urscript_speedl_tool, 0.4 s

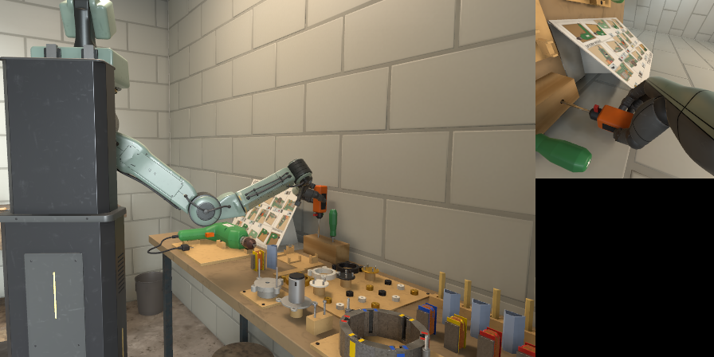R 201 209 1463, 74 46 49, -55 0 83, 36, tips 19 28 148, 31 82 150, 9 83 150, -14 52 67. Base. Camera 431, 0 9 100, 100 -1 0

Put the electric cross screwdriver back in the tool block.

speedl(in_tool([0.077, -0.003, 0.027, 0.00, 0.00, 0.00]), a=5)
rq_move(209)
set_thumb([0.000, 0.000, 0.000])
set_index([0.000, 0.000, 0.000])
set_middle([0.000, 0.000, 0.000])
set_ring([0.000, 0.000, 0.000])
set_base([0.000, 0.000, 0.000])
